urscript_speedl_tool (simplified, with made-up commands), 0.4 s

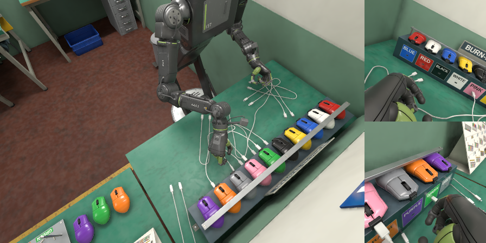R 158 769 236, 42 87 -25, -53 1 -85, 10, tips 18 29 107, 18 65 107, 6 43 74, -10 40 66, -21 39 59. L 370 759 623, -29 47 -83, -94 0 33, 10, tips 17 -29 106, 17 -65 108, 6 -43 74, -10 -40 66, -21 -39 59. Base. Camera 855, -5 87 48, 100 5 0

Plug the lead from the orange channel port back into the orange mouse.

right: speedl(in_tool([-0.027, -0.002, 0.116, 0.00, 0.00, 0.00]), a=5)
right: rq_move(227)
right: set_thumb([0.000, 0.000, 0.000])
right: set_index([0.000, 0.000, 0.000])
right: set_middle([0.000, 0.000, 0.000])
right: set_ring([0.000, 0.000, 0.000])
right: set_little([0.000, 0.000, 0.000])
left: speedl(in_tool([-0.001, -0.001, 0.000, 0.00, 0.00, 0.00]), a=5)
left: rq_move(229)
left: set_thumb([0.000, 0.000, 0.000])
left: set_index([0.000, 0.000, 0.000])
left: set_middle([0.000, 0.000, 0.000])
left: set_ring([0.000, 0.000, 0.000])
left: set_little([0.000, 0.000, 0.000])
set_base([0.000, 0.000, 0.000])
